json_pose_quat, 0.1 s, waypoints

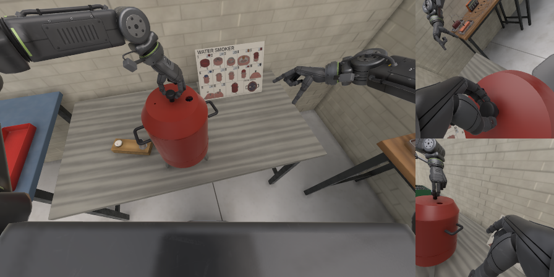R 545 -257 422, -17 55 -82, 80 57 21, 59, tips 13 -9 104, 13 88 104, 5 36 62, -8 34 55, -18 32 50. L 521 122 433, -1 24 -97, -3 97 24, 25, tips 13 -23 105, 19 -60 105, 5 -60 105, -8 -35 47, -18 -35 43. Base. Head 0 59. Camera 123 0 817, 51 0 -86, 0 -100 0
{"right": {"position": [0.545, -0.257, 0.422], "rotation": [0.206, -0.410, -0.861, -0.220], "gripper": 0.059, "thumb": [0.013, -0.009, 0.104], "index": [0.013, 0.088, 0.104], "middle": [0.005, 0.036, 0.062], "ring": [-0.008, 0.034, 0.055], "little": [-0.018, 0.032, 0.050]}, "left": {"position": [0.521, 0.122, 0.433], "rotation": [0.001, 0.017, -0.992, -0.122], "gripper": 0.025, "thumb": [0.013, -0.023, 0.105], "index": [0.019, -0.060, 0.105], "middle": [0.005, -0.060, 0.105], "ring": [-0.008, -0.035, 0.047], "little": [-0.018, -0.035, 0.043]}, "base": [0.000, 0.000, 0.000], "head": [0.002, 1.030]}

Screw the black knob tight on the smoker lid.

{"right": {"position": [0.545, -0.258, 0.422], "gripper": 0.058, "index": [0.012, 0.088, 0.105], "little": [-0.017, 0.032, 0.050]}, "left": {"position": [0.519, 0.122, 0.433], "rotation": [-0.020, -0.169, -0.978, -0.121], "gripper": 0.010, "thumb": [0.014, -0.044, 0.098], "index": [0.019, -0.050, 0.103], "middle": [0.004, -0.051, 0.102]}, "head": [-0.001, 1.031]}
